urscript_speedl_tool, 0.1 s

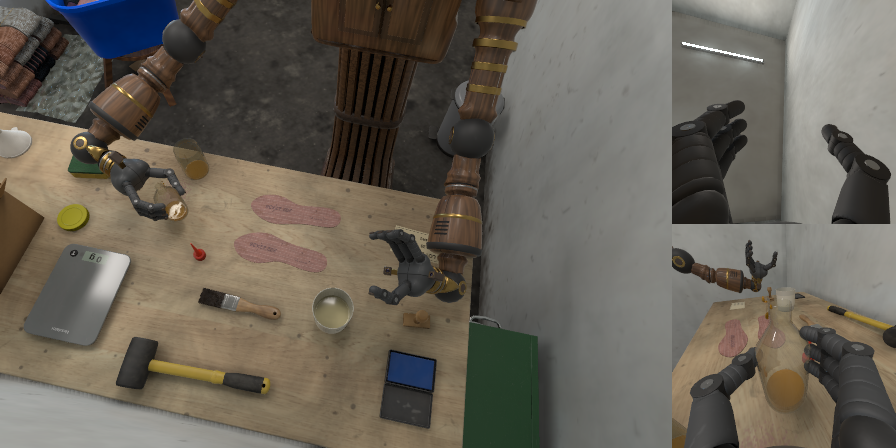R -358 826 431, 85 14 -51, -51 -4 -86, 48, tips 0 -34 144, 23 26 146, 0 31 146, -23 31 146. L 116 698 240, -76 -64 0, -17 19 -97, 88, tips 0 54 145, 23 -52 146, 0 -51 147, -23 -52 147. Camera 936, 4 91 42, 100 -4 0

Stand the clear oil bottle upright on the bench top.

speedl(in_tool([-0.099, -0.004, 0.014, 0.00, 0.00, 0.00]), a=5) # right
rq_move(189) # right
set_thumb([0.000, 0.000, 0.000]) # right
set_index([0.000, 0.000, 0.000]) # right
set_middle([0.000, 0.000, 0.000]) # right
set_ring([0.000, 0.000, 0.000]) # right
speedl(in_tool([0.002, -0.001, 0.001, 0.00, 0.00, 0.00]), a=5) # left
rq_move(77) # left
set_thumb([0.000, 0.000, 0.000]) # left
set_index([0.000, 0.000, 0.000]) # left
set_middle([0.000, 0.000, 0.000]) # left
set_ring([0.000, 0.000, 0.000]) # left
